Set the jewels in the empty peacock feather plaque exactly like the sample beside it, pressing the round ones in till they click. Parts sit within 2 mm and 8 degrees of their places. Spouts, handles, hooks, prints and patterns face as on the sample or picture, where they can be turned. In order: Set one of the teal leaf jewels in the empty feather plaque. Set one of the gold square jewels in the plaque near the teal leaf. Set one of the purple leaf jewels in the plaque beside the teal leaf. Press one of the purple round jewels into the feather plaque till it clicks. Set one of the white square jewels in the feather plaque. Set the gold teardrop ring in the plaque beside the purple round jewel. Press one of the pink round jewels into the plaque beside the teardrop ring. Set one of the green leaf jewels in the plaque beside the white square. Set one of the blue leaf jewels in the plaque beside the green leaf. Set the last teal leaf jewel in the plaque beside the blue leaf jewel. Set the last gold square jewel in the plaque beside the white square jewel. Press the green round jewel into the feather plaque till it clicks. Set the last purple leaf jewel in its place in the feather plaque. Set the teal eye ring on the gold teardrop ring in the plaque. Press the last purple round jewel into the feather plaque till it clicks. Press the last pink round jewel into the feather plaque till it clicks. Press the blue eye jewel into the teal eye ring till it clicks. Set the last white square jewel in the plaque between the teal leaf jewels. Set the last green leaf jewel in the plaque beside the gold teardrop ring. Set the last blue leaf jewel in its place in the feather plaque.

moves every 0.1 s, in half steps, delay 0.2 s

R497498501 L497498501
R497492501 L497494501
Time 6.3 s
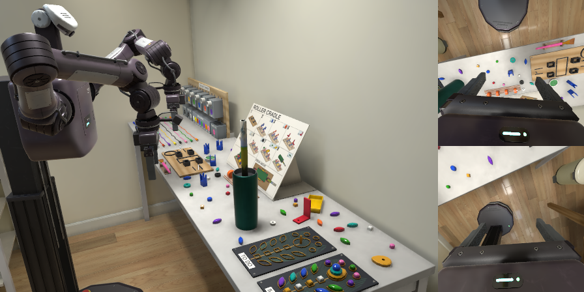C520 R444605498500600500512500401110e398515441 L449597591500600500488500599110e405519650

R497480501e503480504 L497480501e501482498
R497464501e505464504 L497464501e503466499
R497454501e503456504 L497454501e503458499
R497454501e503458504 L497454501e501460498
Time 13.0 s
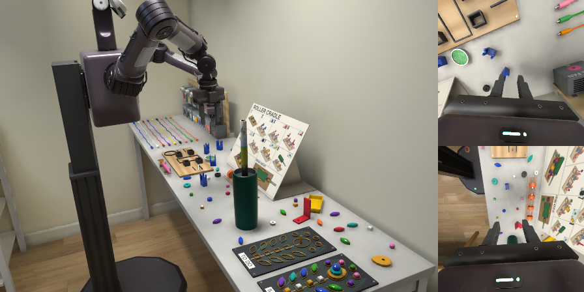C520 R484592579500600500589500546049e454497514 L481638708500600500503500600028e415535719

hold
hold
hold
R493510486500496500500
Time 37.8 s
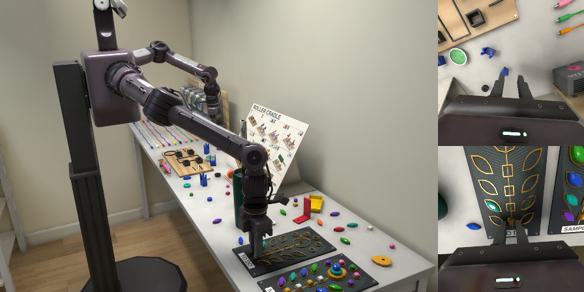C520 R514656471501600500540500408019e451550491 L481639709500600500503500600028e415535719

R423448546503496493500e417432474
R424462559503496493500
R430474569506496492500
R440484580506496492500
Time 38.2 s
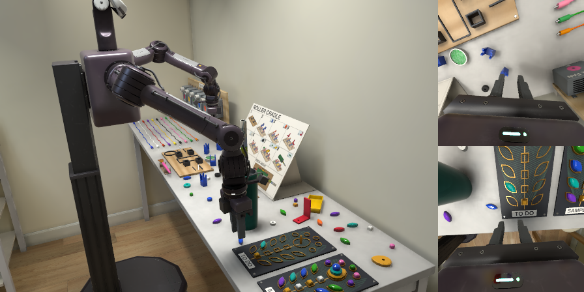C520 R499645480506600502542499409029e432534485 L481639709500600500503500600028e415535719

R452492588505496494500
R465502594503496493500
R479510596504494491500
R492524598506494492500
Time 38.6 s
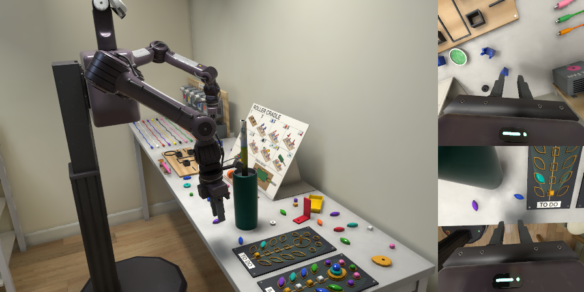C520 R488643499512599506545500411029e422527484 L481639709500600500503500600028e415535718

R502536591505496494500
R506546573503498495500
R506552554503498495500
R502544529
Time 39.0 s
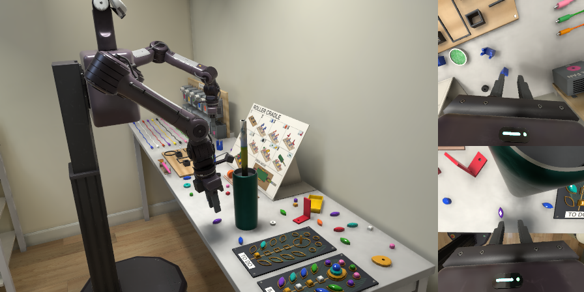C520 R488649516516598509548500412029e427532484 L481639709500600500503500600028e415535718

R499528511
R498512504
R497502501
hold
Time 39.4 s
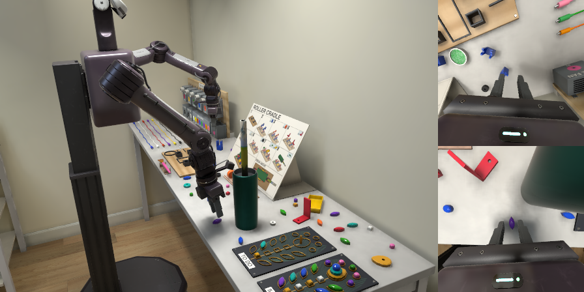C520 R488658522518598510548500412029e433535485 L481639709500600500503500600028e415535719

hold
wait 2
R500498500
hold
hold
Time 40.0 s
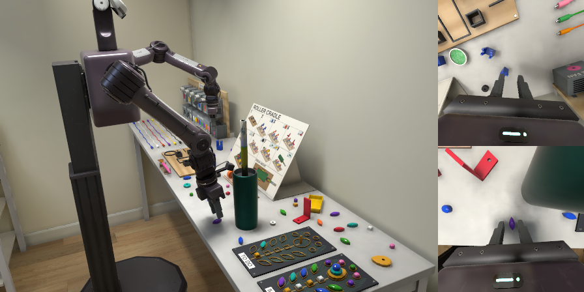C520 R489658522518598510548500412029e433535485 L481639709500600500503500600028e415535719

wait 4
R498508499500498500500
R498518499
R498522499500498500500
R498520499500498500471
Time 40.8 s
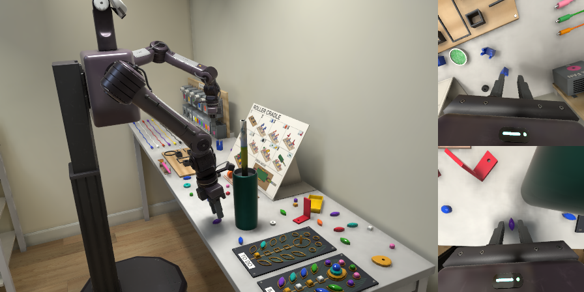C520 R489660522518598510549500413029e434536485 L481639709500600500503500600028e415535719

R497512501
R497504501
R497500501
hold
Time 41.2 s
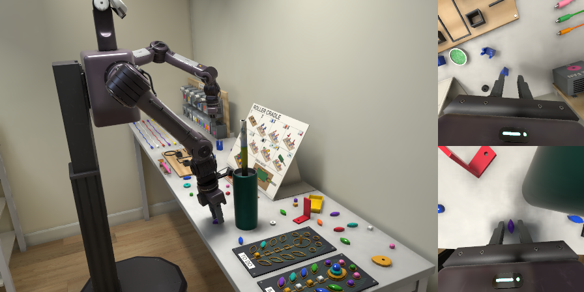C520 R489663522518598511550501413014e436538485 L481639709500600500503500600028e415535719

hold
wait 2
R498482499
R497464492500498500500e474490494
R494446471501488498500
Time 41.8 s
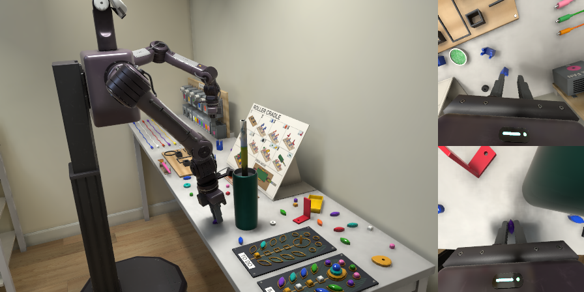C520 R489663522517598511550501413013e435537485 L481639709500600500503500600028e415535719

R491436449501480498500
R493440426500472500500
R503454413499468502500
R517468411500466500500
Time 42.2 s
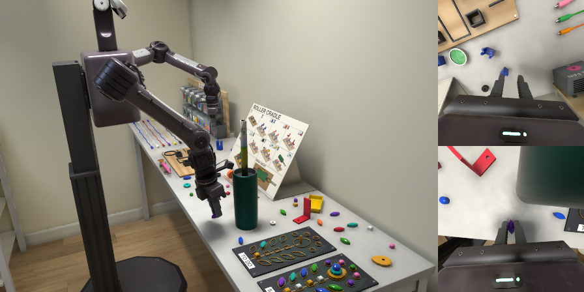C520 R488650511517598513561500421013e424530484 L481638709500600500503500600028e415535719

R532480413500464500500
R546490420498464499500
R558500428498464499500
R568512439498464499500
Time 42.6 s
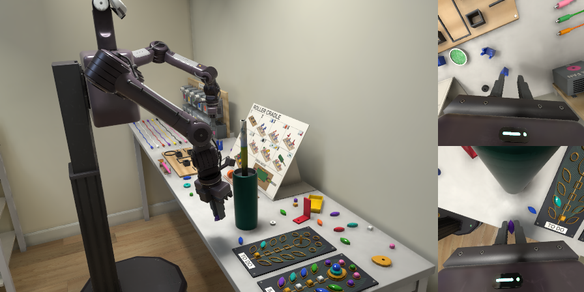C520 R494645494513598517578501438013e427529485 L481639709500600500503500600028e415535718

R574524451500466500500
R567538465500472500500
R552548478498480499500
R529540489496488498500
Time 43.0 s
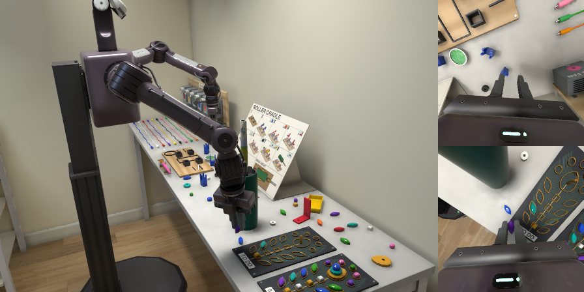C520 R511651481507598521593501462013e444543488 L481639709500600500503500600028e415535719

R509526495498494499500
R498510499
R496502500
hold
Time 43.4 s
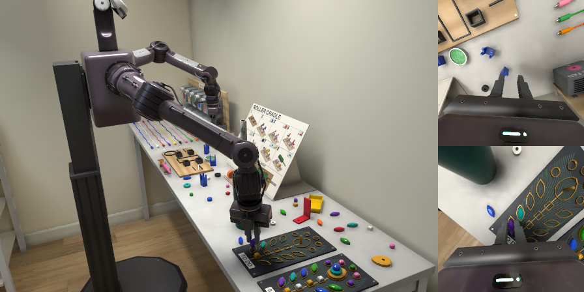C520 R516657479506598520595501468013e450551491 L481639709500600500503500600028e415535719

hold
hold
hold
hold
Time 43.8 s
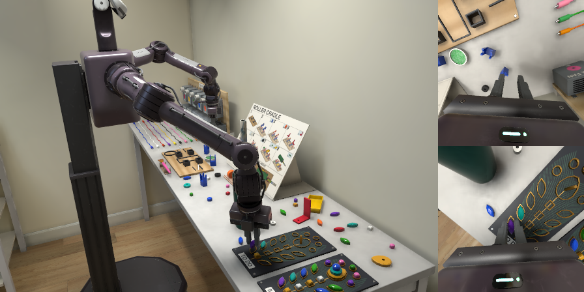C520 R516658479506598520595501468013e450551491 L481639709500600500503500600028e415535719

R495496502
hold
hold
hold
hold
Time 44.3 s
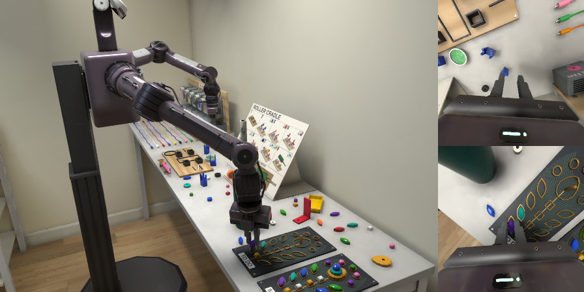C520 R515658479506598520595501468013e450550491 L481639709500600500503500600028e415535719

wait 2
R498502504
R498508504
R497516501499500497500
R497520501
R497516501
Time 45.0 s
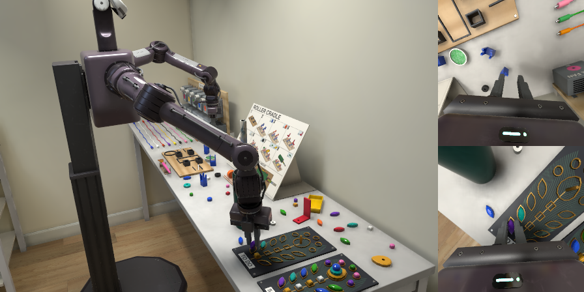C520 R516660480507598520595500468013e450551491 L481639709500600500503500600028e415535719

R497508501
hold
R496504503
hold
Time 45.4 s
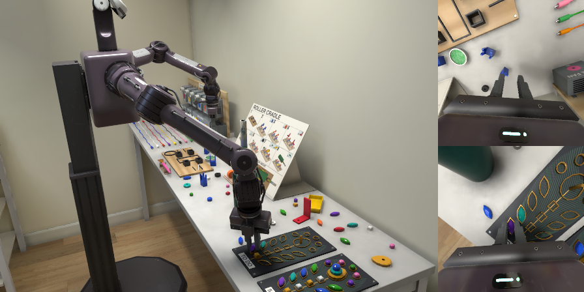C520 R516662479507598520595499468013e451553492 L481639709500600500503500600028e415535719

hold
R496500503500500500510
R496498503500500500507
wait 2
R497496501500500500500
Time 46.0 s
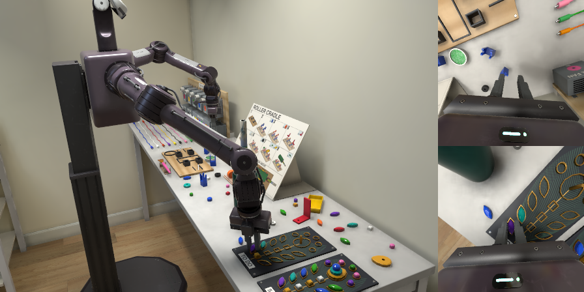C520 R516662480507598520595500468023e451552491 L481639709500600500503500600028e415535719

hold
hold
hold
R495478502 L498500499500502500500
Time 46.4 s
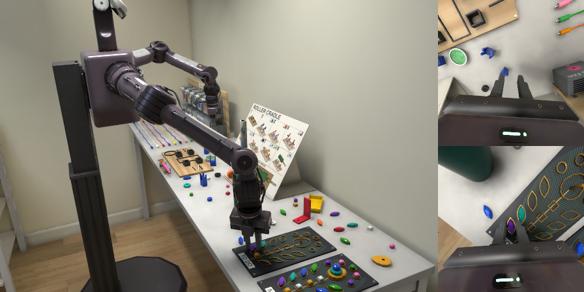C520 R516662480507598520595500468020e451552492 L481639709500600500503500600028e415535719

R490458507500498500506 L499500497
R472440518498494499500 L500500496500506500500
R452430533497488501500 L502502492500510500500
R432436546497484501500 L503504488500512500500
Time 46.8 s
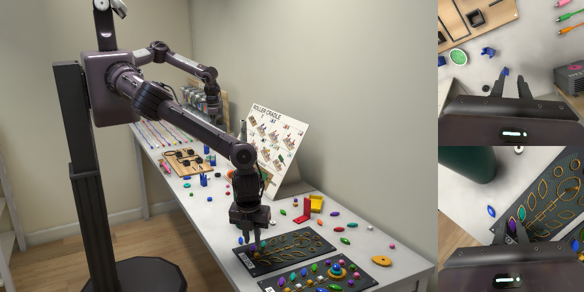C520 R512652482506598519596499471023e446546489 L482639708500600500507500600028e415535718

R423450557497480501500e439444485 L506504487500514500500
R417464565497478501500e442454491 L509504486500516500500
R419474570497478501500 L509506485501518498500
R419482575496478503500 L509508485501518498500
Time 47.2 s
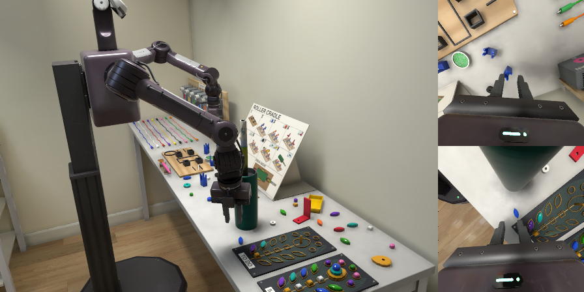C520 R498643492504598517599499483026e432531485 L484640705499600500516500599028e418535716

R423486579497478501500 L511506485500518500500
R427492585497478501500 L512506488500518500500
R433496588496478500500 L512506488498518499500e515516487
R440498591496478500500 L512508488498518499500e515520487
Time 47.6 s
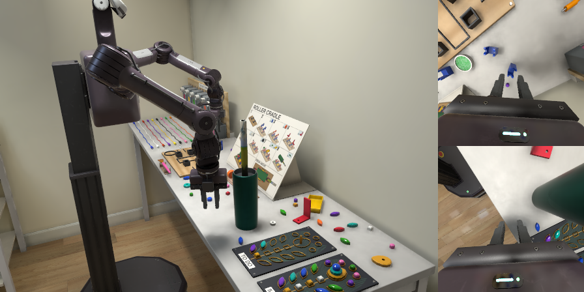C520 R481640509500599515600500500026e424523486 L487642702500600500530500595028e422536713

R444498595497478501500 L512510488500516500500e516516485
R452498599497476501500 L517508488501516498500e517512482
R460498600496476498500 L516508490500518500500
R469498605496478498500 L515508492500518500500
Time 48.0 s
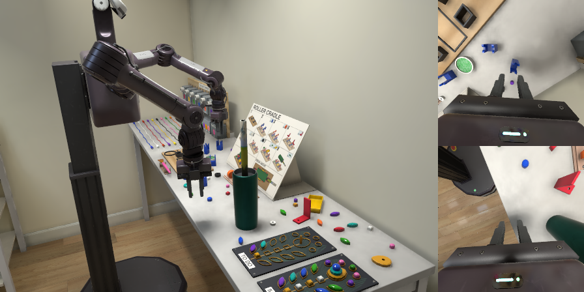C520 R469640530498599511598500517026e424524486 L490644700500600500542500591028e425539710

R477500606496478500500 L515510492500518500500
R485500608496478500500 L515512492500518500500
R494498608496478498500 L516512494501516498500
R500498608496478498500 L517512497501516498500e516522481
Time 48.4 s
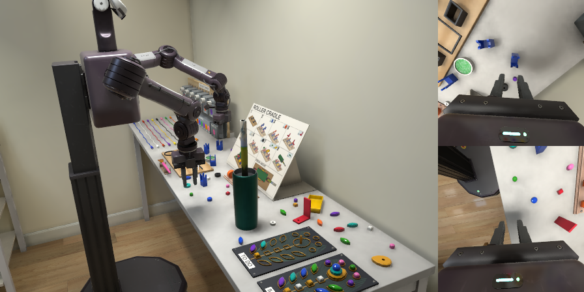C520 R463640553497600507594500534026e439537487 L494646697500600500554500584028e429541706

R506498609496478498500 L515514496500518500500e519528478
R512500603496478498500e609584588 L512516497500516500500
R515500595496480498500e605538597 L512514497500514500500
R520498593497480496500e598504603 L514514498498514499500
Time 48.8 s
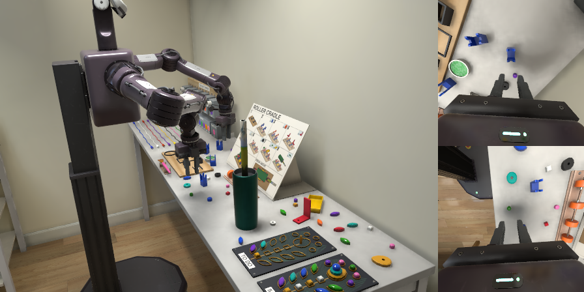C520 R464640576497600505587500549026e462560501 L498650697500600500565500576028e432545702

R525502598496478498500e589494612 L514516498498516499500
R529518598496478498500e575490614 L513518500500516500500
R533536595497480496500e561484615 L511520501501512498500e515534472
R530552578499482497500e542480599 L507520499501508498500e508536477
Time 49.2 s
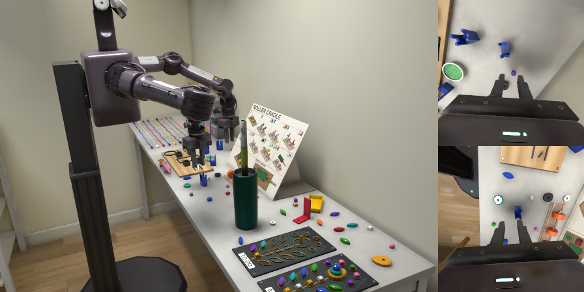C520 R471643599499600501577500564026e481559525 L503654696500600500574500567028e435548696

R523566555499488497500e527488579 L503518499500506500500e508530473
R513560533501492498500e513504552 L499512497500504500500e508524477
R505542513 L496508498e505520485
R498524504 L496502498e504516486
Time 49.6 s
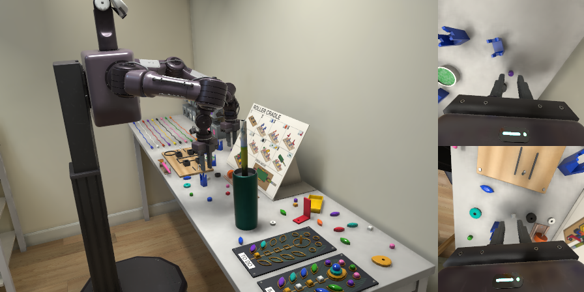C520 R476656610500600500571500570026e487557543 L504658696500600500576500565028e436554693

hold
hold
hold
hold
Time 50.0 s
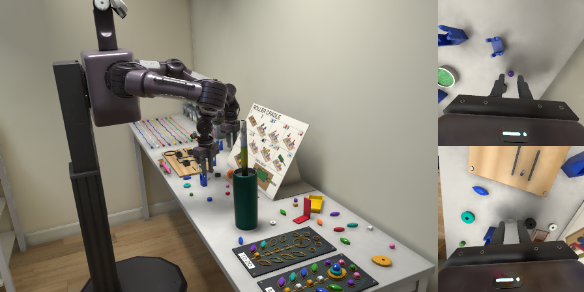C520 R476658610500600500571500570026e487559544 L504658696500600500576500565028e436555693

R498500499
L494498499
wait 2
R498500499 L495498502500502500500
R498508499 L495506502
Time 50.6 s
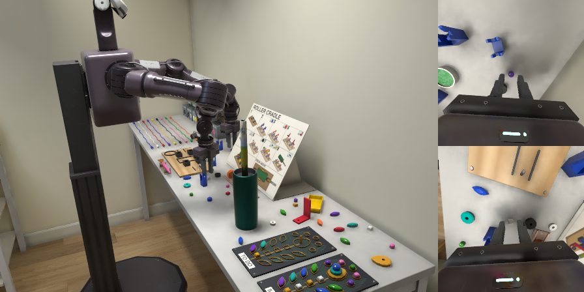C520 R476658610500600500571500570026e487559544 L504659696500600500576500565028e436555693

R498518499498500499500 L496514500
R498520499 L495520497
R498518499500500500474 L494518499501502498472
R496514498 L493512501
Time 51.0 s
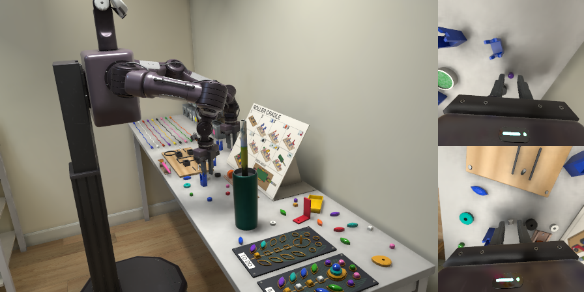C520 R476662610500600500571500570026e487560545 L504661696500600500577500564028e436557691

L496504500500500500500
R497500501 L496500500
hold
hold
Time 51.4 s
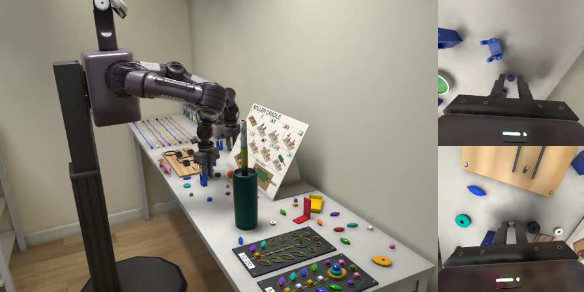C520 R476664610500600500571500570012e487562545 L504663696500600500577500563022e436559691

hold
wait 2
R502482501 L495490497
R506462501 L493478497500502500500
R516434503 L488462488500504500500
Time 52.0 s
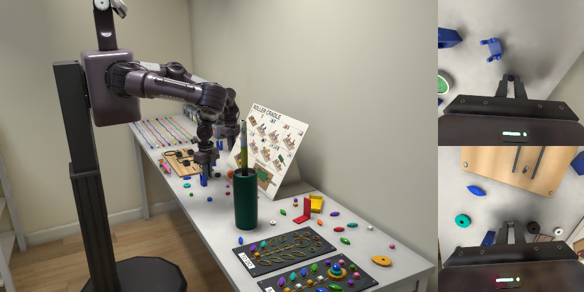C520 R476662610500600500571500570012e487561544 L504663696500600500577500563013e436558691

R524412505e507450494 L481450475500508500500
R531400505500502500500e508426502 L473446463500514500500
R534400503 L467450452500518500500
R538402498e497400505 L462458445500520500500
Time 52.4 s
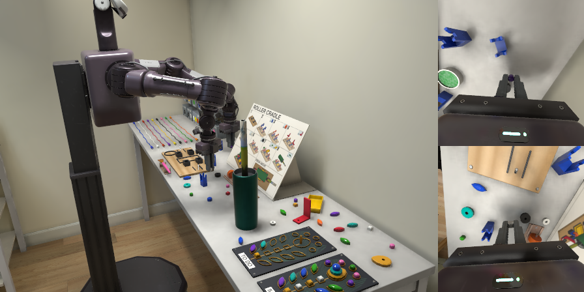C520 R482645611500600501572500570012e488550542 L501653691500600500581500558013e434550699

R540404494500502500500e491386505 L462466440500522500500
R539402487e482402496 L462470440499524502500
R536402479500502500500e476420485 L460472439499524502500
R533402471e471426482 L462476436500524500500
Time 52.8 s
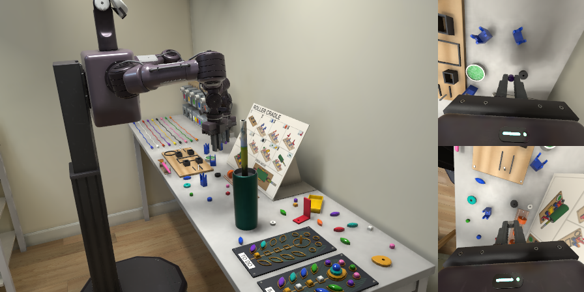C520 R489626610500600500573500569012e486528541 L494646680500600500589499546013e431542703

R529404467500502500500e469438477 L460478435500524500500
R522404462e464440472 L461480438500524500500
R515406458498502499500e459440474 L463484443500522500500
R510412460e458446476 L468486450497518501500
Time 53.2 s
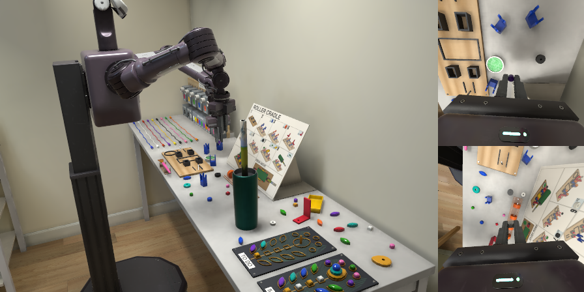C520 R497605604500600501573500568012e478513533 L486641666500600500596500529013e431538703

R504424462e462456482 L474490461497514501500
R503446475499502502500e471466491 L481492474500510500500
R500466485e483478499 L489496486500506500500
R499484493e494488504 L494498495
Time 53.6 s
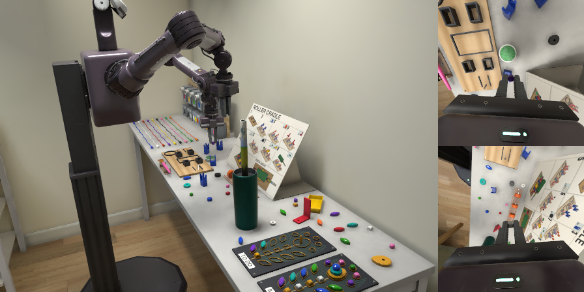C520 R499587595500600500574500567012e470503527 L481639656500600500599500516013e431537701

hold
hold
hold
hold
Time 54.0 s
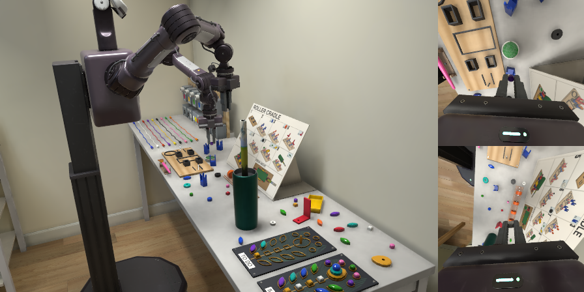C520 R500585594499600500574500567012e468502527 L480639654500600500599500515013e432537701

hold
hold
L499500502
hold
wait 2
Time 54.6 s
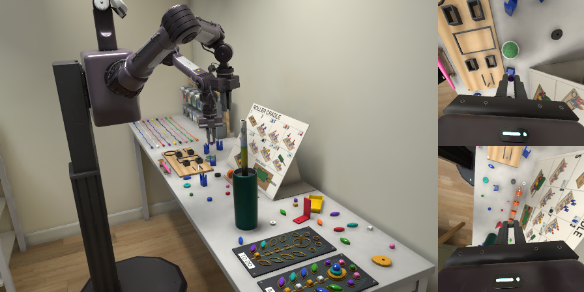C520 R500585594500600500574500567012e468502527 L480639655500600500599500515013e432537701

B500499500
B501494498
R497498501 B503488496
B505481495
B506474493
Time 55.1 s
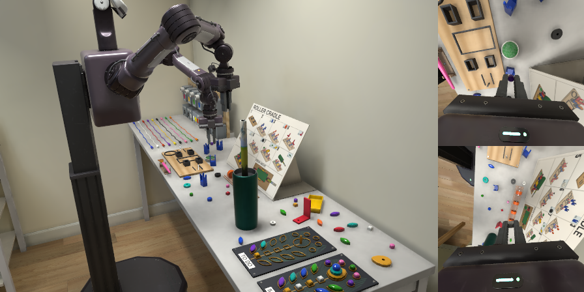C520 R500584593500600500575500567012e469502525 L481639653500600499599500514013e434537699

B507468491
B509463489
B510459488
B511454487
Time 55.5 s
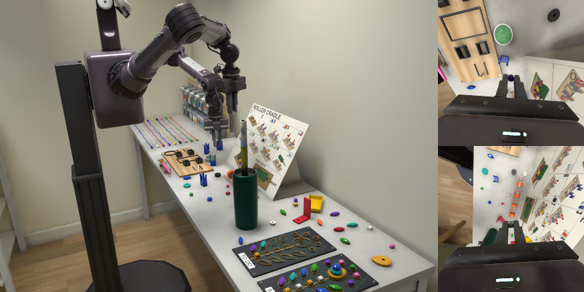C520 R508585580500600500576500565012e476502511 L490639641500600499599500512013e444537686

B511450485
B512446484
B513443483
B514441483
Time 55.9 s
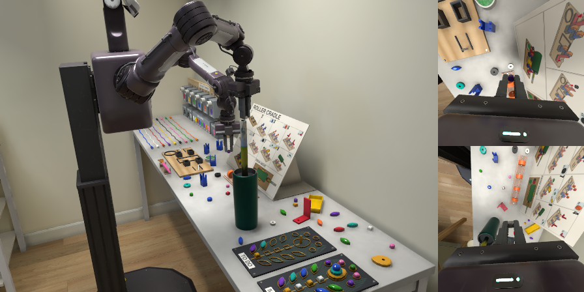C520 R519584557500600500579500561012e485502489 L504639619500600499600500508013e461537665

L498498499 B514439482
B514438482
B514438482
B514438482
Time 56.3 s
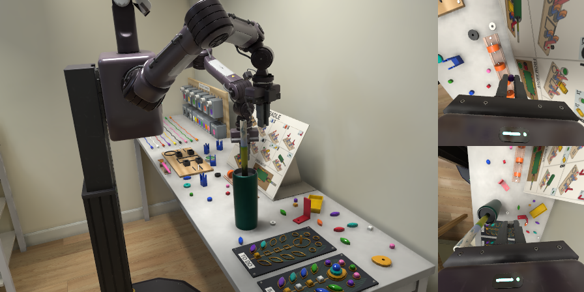C520 R533585527499600500582500557012e495502461 L521639589500600500600500502013e481537638

B513438482
B513440483
B513443483
B512446484
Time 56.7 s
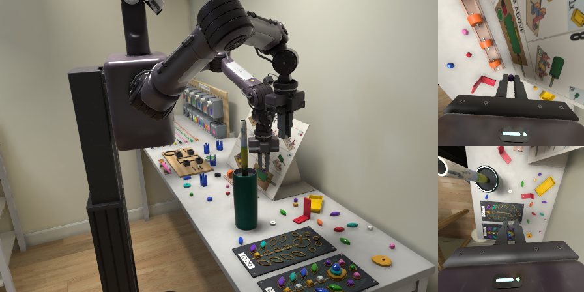C520 R545585496499600500585500552012e503502432 L536639559500600500600500497013e499537610

B511450485
B511454487
B510458488
B509463489
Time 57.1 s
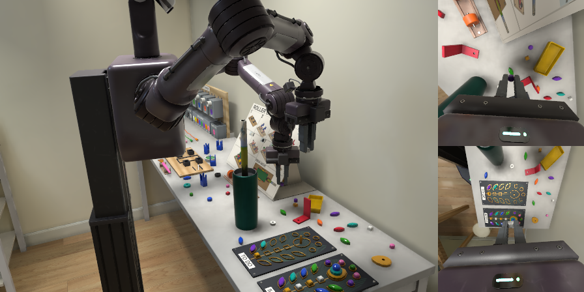C520 R554585465499600500588500548012e509502408 L549639529500600500600500491013e513537586

B507469491
B506475492
B504481494
B503487496
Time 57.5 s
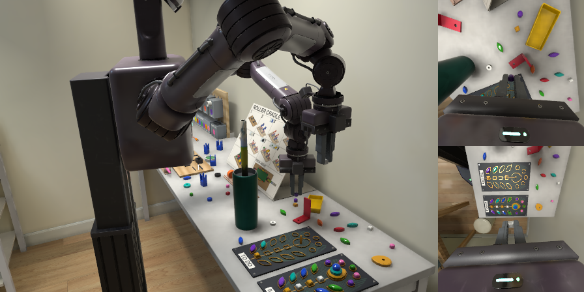C520 R559585450499600500589500546012e512502392 L555639513500600500599500489013e521537570

B502494499
hold
hold
hold
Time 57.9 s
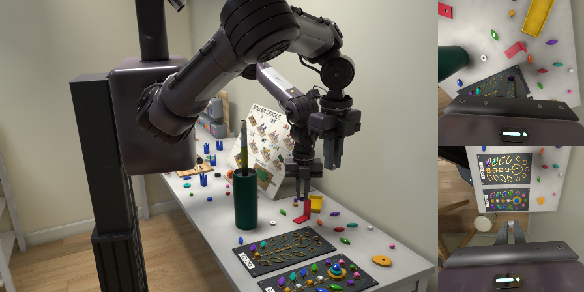C520 R560585445500600500589500545012e513502389 L557639508500600500599500488013e523537566

hold
hold
hold
hold
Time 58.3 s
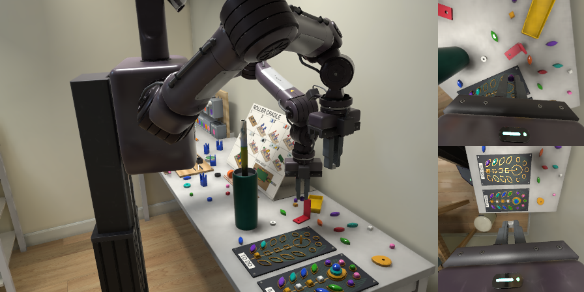C520 R560584445500600500589500545012e512502389 L557639509500600500599500488013e523537566

hold
R496500503
R492512498 L496502498500502500500
R488530492 L494504495500504500500
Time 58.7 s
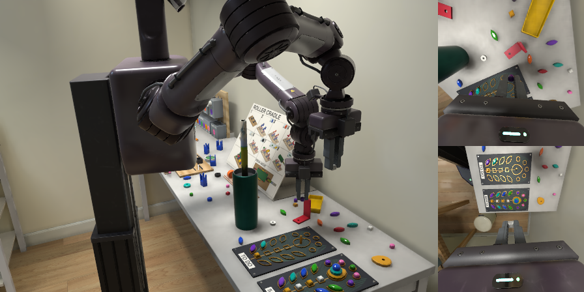C520 R560585445500600500589500545012e512502389 L557639508500600500599500488013e523537566

R483554483 L489510486500508500500
R477576478501502498500 L485518480500512500500
R473588477e505538476 L481526475501516498500
R472590476e509548476 L479530470501518498500
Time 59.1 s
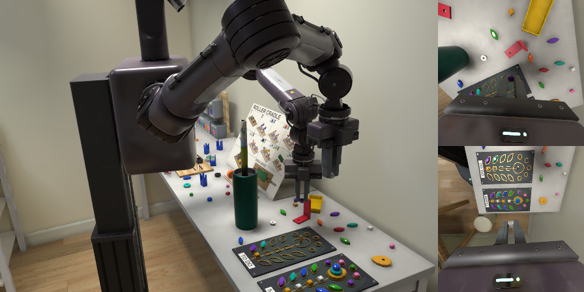C520 R557596441500600500590500544012e513508384 L556641505499600500598501482013e524538563

R472588476e511562472 L479536470500518500500
R472590476e509570471 L479540470498518499500
R474590475500502500500e506572474 L482540476498516499500
R473588477e503568479 L488536483500512500500
